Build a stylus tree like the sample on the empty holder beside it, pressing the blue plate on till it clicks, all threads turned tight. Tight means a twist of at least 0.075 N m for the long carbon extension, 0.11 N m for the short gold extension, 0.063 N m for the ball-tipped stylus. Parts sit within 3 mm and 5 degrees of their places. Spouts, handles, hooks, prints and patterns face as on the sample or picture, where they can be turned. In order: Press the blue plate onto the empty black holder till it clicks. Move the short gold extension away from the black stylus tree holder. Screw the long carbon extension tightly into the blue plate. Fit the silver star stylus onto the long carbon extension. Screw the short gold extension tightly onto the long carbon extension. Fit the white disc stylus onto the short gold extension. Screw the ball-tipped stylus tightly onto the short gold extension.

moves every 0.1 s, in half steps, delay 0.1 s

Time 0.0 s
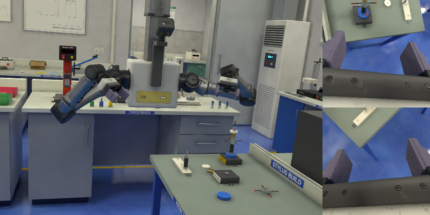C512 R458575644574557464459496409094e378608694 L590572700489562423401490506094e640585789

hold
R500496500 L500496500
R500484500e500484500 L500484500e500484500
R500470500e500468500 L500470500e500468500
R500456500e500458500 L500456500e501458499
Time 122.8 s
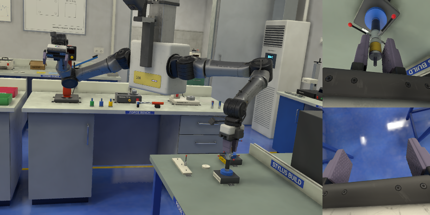C512 R366545694513557419402496482094e361578789 L578613598500600500579500561025e618532660

L500500500500386500500
L500500500501386501500e500502500
L500500500501388501500
L500500500501388499500e501506501
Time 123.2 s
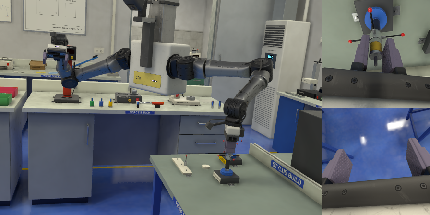C512 R366545694513557419402496482094e361578788 L578613598499600500498500600025e618532660

L500500500501394499482
L500500500500430500500
L500500500500478500500
L500498500500538500500
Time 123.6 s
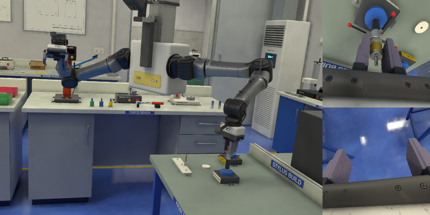C512 R366545694513557419402496482094e361578788 L578613598499600500443499582022e618533660

L499500501500584500500
L499500501500606500500e500500500
L499500501500610500500
L499500501499612501500
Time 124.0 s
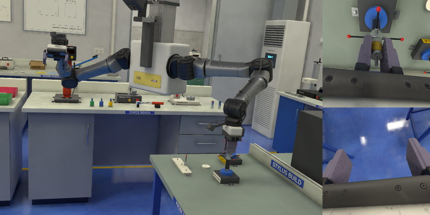C512 R366545694513557419402496482094e361578788 L578613598500600500496500600018e618533660

L499498501499610501500e503502506
L499498501500610500500
L499498501500604500500
L500498503501566501500
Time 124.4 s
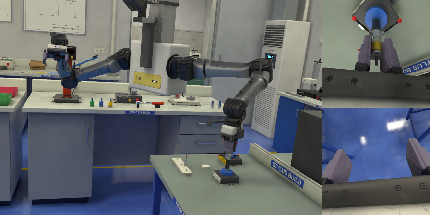C512 R366545694513557419402496482094e361578788 L578613598500600500569500572018e618533660

hold
L499498504501504501500
hold
hold
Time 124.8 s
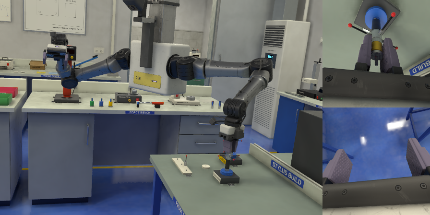C512 R366545694513557419402496482094e361578788 L578613598500600500582500557018e618532660

L499498504501544501500
L499498504501588501500e501504501
L499498504501608501500
L500498503501610501500
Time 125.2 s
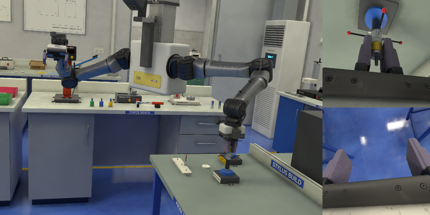C512 R366545694513557419402496482094e361578788 L578613597500600500598500520018e618533660

L501498504501610501500e503500506
L501498504501610501500
L501498504501610501500
L501498504501610501500
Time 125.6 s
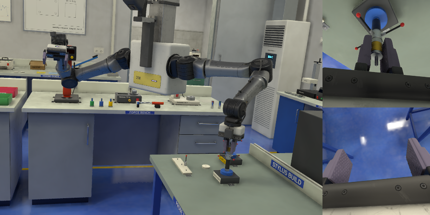C512 R366545694513557419402496482094e361578789 L578613597500600500582500443018e618533660

L501498504501610501500e503500506
L501498504501610501500
L503498503501610501500
L503498503501608501500e501504501
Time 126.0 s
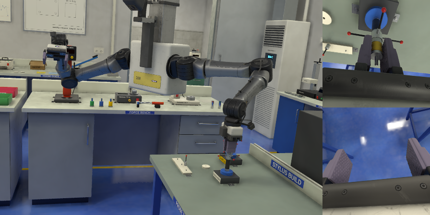C512 R366545694513557419402496482094e361578788 L577613598500600500517500401018e618532660

L503498503500610500500
L503498503500610500500
L504498501501610501500
L503498500500608500500e500504500
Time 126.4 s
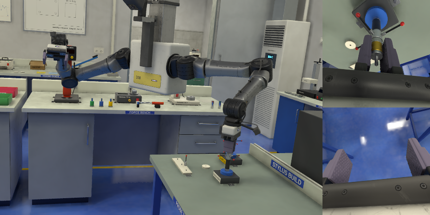C512 R366545694513557419402496482094e361577789 L577613598500600500442500419018e618532660

L501498501500594500500
L501498501500576500500
L501498501500552500500
L501498501500532500500
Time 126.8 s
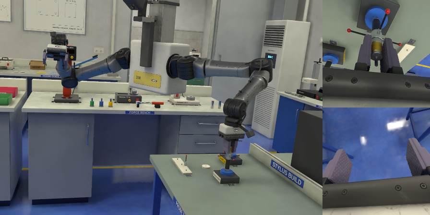C512 R366545694513557419402496482094e361577789 L578613598500600501406500467019e618533660

L501498501500516500500
hold
hold
L503498500500502500510
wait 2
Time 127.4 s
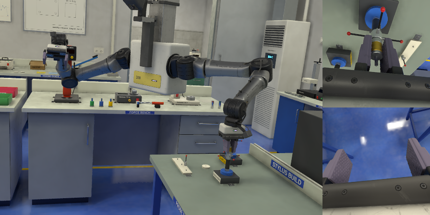C512 R366545694513557419402496482094e361577789 L578613598499600501403500476018e618532660

hold
hold
hold
hold
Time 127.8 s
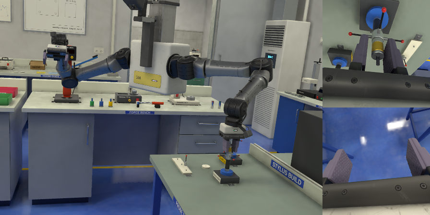C512 R366545694513557419402496482094e361577789 L578613598500600501403500476028e618532660

hold
hold
L500492500
L499482501
L497466503497498500500
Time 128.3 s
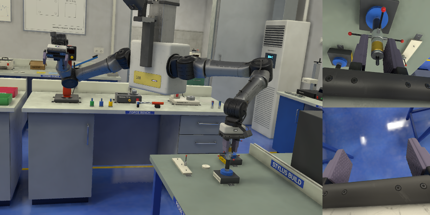C512 R366545694513557419402496482094e361577789 L578613598500600501403500476028e618532660

L494458508496496499500
L483472528490488496500e513494530
L470496550483480494525e514494537
L460522565479476493500e511492531
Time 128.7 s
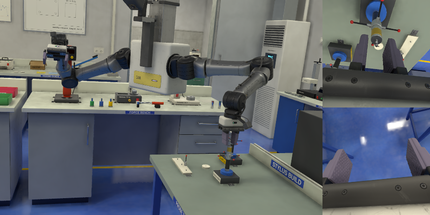C512 R366545694513557419402496482094e361577789 L576605600501600497404500472028e620531665

L459538569479474490500e506494514
L460550565477474489500e500500494
L465560558477472489500e493514476
L470570552479472487500e483528455
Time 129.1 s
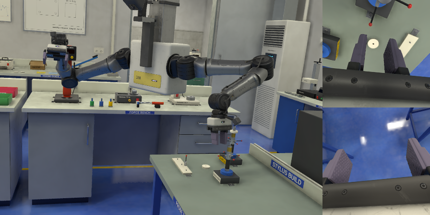C512 R366545694513557419402496482094e361577789 L569611613508598483409500458032e621530668

L475576545479472487500
L482578533480472486500
L489574520482476487500
L497556508487482490500
